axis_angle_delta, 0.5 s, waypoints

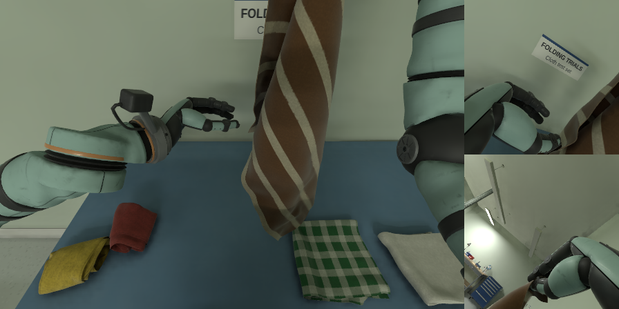R 482 -89 1386, -29 83 -47, -15 44 88, 0, tips 11 34 104, 18 39 104, 5 42 105. L 485 4 1141, 19 -96 -21, -98 -20 0, 26, tips 13 -20 105, 18 -59 105, 4 -58 105. Base. Head 0 30. Camera 184 0 1322, 76 0 -65, 0 -100 0

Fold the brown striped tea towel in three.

right position: 0.5 0.2 0.0; rotation: -0.01 0.01 -1.00 9.0; thumb: 0.6 3.2 -1.8; index: -0.3 -1.9 -1.2; middle: 0.0 -1.1 -0.7
left position: 1.1 0.4 -0.1; rotation: 0.51 -0.72 -0.47 0.1; thumb: 0.0 0.0 0.0; index: 0.0 0.1 0.0; middle: 0.0 0.0 0.0
base: 0.0 0.0 0.0
head: 0.0 0.5
